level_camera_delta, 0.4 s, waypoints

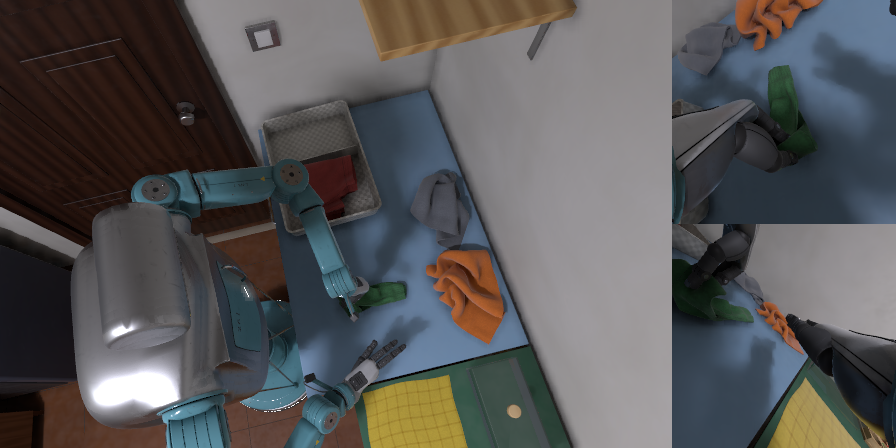R 15 1178 48, 28 94 21, 76 -35 55, 30, tips 56 104 74, 26 143 96, 4 153 102. L -51 1182 225, -36 89 -29, -69 -46 -56, 1, tips 14 -33 125, 22 -48 125, 6 -50 126. Base. Camera 2044, -7 93 37, 100 7 0

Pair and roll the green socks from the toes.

R450515510499500501500t500500501i500500500m500500500 L499509507487504517499t504470488i496517491m499510495 B500500500
